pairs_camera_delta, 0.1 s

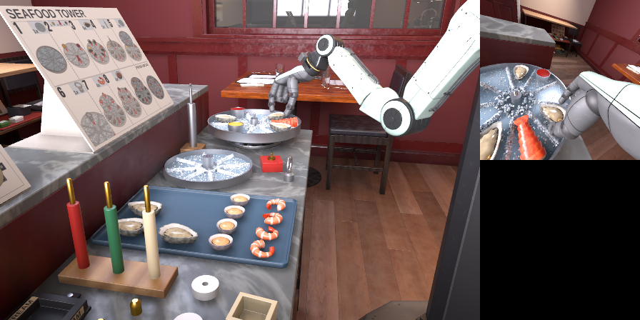R 137 -176 1322, -25 95 18, -62 -30 73, 32, tips 19 21 149, 20 91 150, 8 52 90, -13 49 79. Base. Camera 404, 0 -93 -36

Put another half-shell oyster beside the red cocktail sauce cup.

position x=-4 y=-21 z=-18 rotation rx=+0.2 ry=-1.6 rz=-0.6 grip=+1 thumb thumb_x=+1 thumb_y=-1 thumb_z=+0 index index_x=+0 index_y=+1 index_z=+0 middle middle_x=+0 middle_y=+0 middle_z=+0 ring ring_x=+0 ring_y=+0 ring_z=+0 | base forward=+0 left=+0 turn_left=+0.0
